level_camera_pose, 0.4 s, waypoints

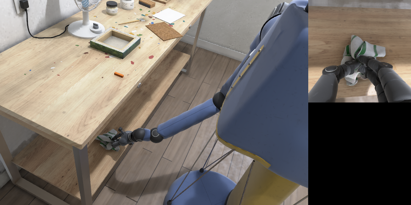R -91 1323 1020, -57 74 34, 51 0 86, 0, tips 0 -11 176, 15 6 179, -15 6 179. Camera 1603, 8 68 73, 99 -12 0
R477831505443574534551500586000t500500500i500500500m500500500

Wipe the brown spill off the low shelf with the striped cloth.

R485811501441574533549500587000t500514494i500487494m500487494
